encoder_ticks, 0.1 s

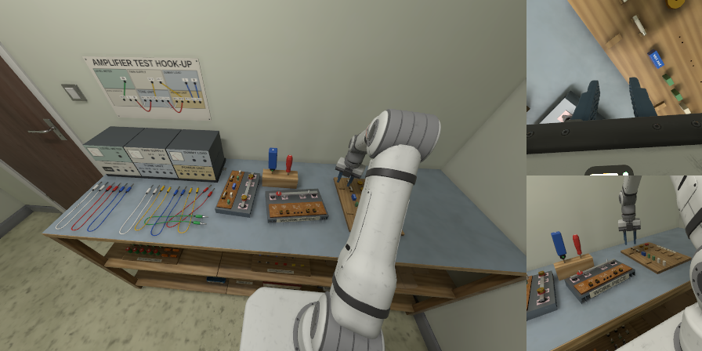R joints 17 40 90 -1 46 14, 644 -184 107, 7 -4 -100, -51 -86 0, 37. Torso joints 531. Base. Camera 6 157 717, 73 6 -68, 9 -100 0
2243,2499,3068,2033,2574,2211,37,531,0,0,2048

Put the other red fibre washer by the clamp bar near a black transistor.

2287,2551,2969,2046,2613,2062,37,531,0,0,2048
